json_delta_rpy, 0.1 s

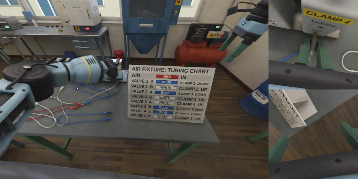R 621 -363 1190, 6 17 -98, 95 -31 0, 110. L 729 186 912, 52 1 -85, 3 -100 1, 15. Base. Head 5 44. Camera 168 7 1370, 72 6 -69, 9 -100 0

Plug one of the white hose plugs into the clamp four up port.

{"left": {"position": {"x": 2.3, "y": -0.1, "z": -0.1}, "grip": 0.00}}
